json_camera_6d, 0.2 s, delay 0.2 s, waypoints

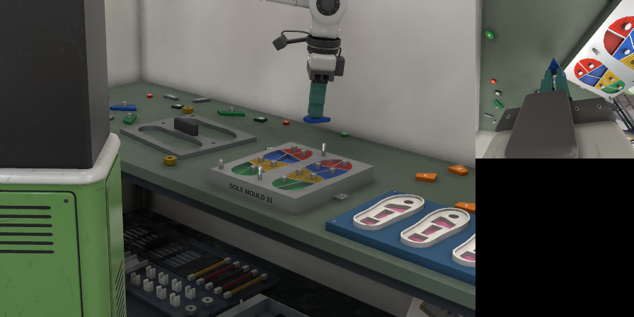R 162 -101 1596, -8 94 33, -2 33 -94, 10. Base. Camera 531, 1 -94 -33
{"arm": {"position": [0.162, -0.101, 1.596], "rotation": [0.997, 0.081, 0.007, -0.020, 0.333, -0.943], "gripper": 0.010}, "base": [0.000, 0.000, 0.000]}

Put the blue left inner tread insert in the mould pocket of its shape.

{"arm": {"position": [0.141, -0.088, 1.559], "rotation": [0.833, -0.109, 0.542, 0.548, 0.285, -0.786], "gripper": 0.000}, "base": [0.000, 0.000, 0.001]}
